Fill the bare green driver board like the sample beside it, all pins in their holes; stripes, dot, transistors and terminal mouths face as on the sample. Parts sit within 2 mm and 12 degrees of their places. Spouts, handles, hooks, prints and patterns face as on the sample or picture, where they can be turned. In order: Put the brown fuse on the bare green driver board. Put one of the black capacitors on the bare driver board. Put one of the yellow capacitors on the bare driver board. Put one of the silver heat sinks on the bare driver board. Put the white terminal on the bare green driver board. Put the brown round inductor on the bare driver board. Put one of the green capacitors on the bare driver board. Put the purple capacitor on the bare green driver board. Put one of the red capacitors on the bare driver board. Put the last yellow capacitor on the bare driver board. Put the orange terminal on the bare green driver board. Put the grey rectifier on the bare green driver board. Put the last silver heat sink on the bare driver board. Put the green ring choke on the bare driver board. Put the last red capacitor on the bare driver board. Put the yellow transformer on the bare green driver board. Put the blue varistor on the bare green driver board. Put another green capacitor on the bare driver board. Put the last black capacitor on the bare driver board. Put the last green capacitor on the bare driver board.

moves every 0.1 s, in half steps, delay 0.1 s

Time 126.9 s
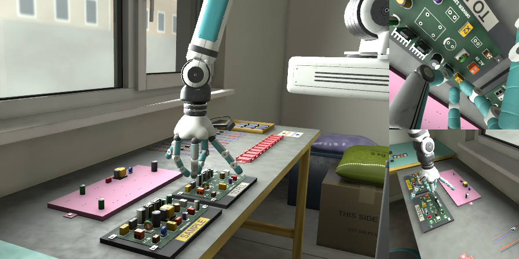C511 R495572498500600500432500426019t500482647i613463629m510514647r490514647l388463629e536416495

R380498521498584501500
R380498521500586500500
R380496521501586502500
R380498521501586502500
R385504520501584502500
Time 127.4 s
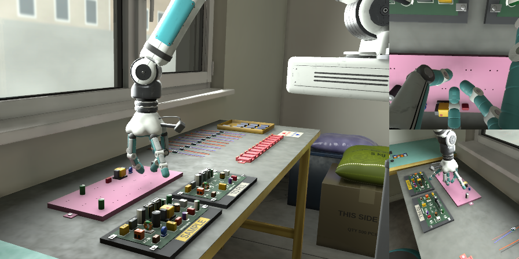C511 R463572503501600500400501496019t500482647i613463629m510514647r490514647l387463629e527430497

R393510518500578503500
R417514516500560503500
R444516510500540503500
R474514505500520503500
R491510502501508502500
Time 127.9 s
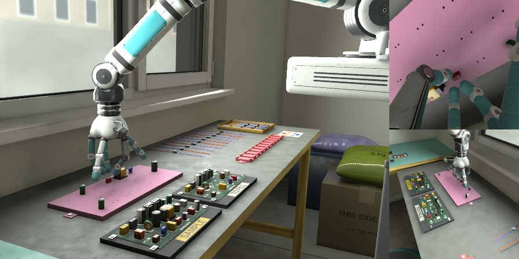C511 R443577506500600500409500542019t500482647i613463629m510514647r490514647l387463629e520447498

hold
R502500499
hold
hold
R503506500
